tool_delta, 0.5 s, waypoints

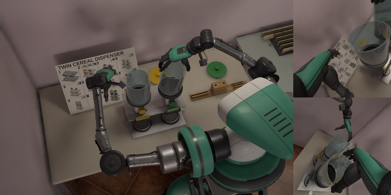R 96 1277 891, -10 99 -1, -99 -10 -2, 96, tips 15 -15 121, 21 106 124, 4 106 126, -12 101 122, -28 98 106. L -195 1340 842, -1 100 0, -16 0 -99, 96, tips 15 26 115, 21 -120 115, 4 -120 116, -12 -121 113, -28 -116 93. Base. Camera 2464, -2 86 50, 100 2 0

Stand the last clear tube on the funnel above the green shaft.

R503495506501500499496t497512502i500486504m500490501r501496501l500502499 L500500500t500500500i500500500m500500500r500500500l500499500 B500501500
